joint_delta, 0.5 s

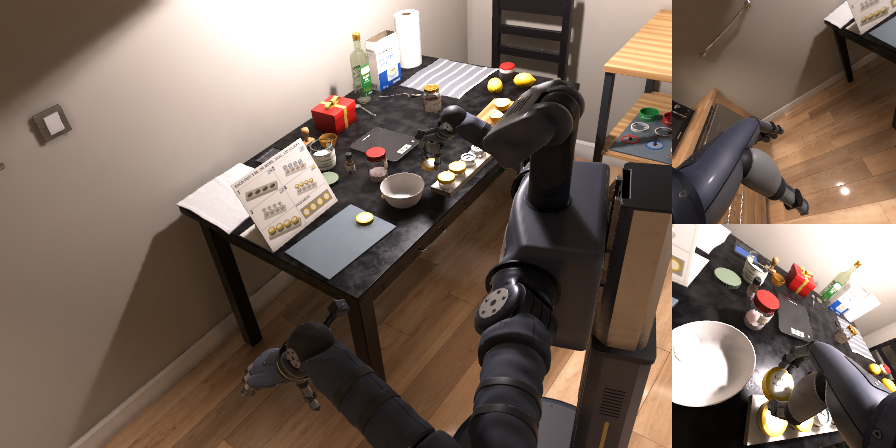R joints -4 53 29 101 34 -83 30, 443 -611 856, 1 0 -100, 74 -68 1, 47, tips 16 17 124, 24 79 125, 6 79 125, -10 42 56, -22 42 51. L joints 47 99 -31 121 93 -65 19, 430 399 1028, 0 0 -100, -99 17 0, 96, tips 15 12 123, 21 -106 124, 4 -106 125, -13 -107 122, -28 -104 102. Torso joints 619. Base. Camera -2 894 1875, 38 -69 -61, -92 -37 -15

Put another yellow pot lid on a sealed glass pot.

R419494659391531557377485t503530492i498483497m500483496r500500500l500500500 L500499501500499499501500 B500500500
